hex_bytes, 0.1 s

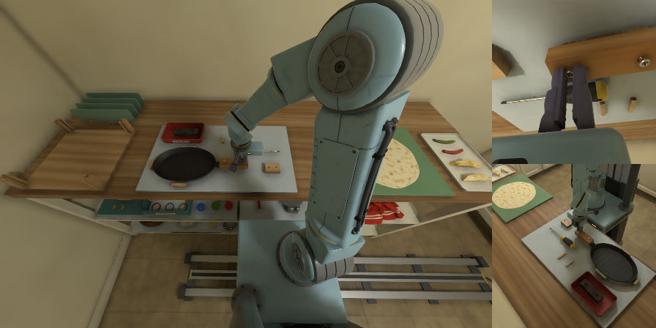R -18 519 366, -1 100 0, -100 -1 1, 8. Camera 590, 0 83 56, 100 0 0

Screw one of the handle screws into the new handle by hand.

7F17FD8007F8802ABCFFF
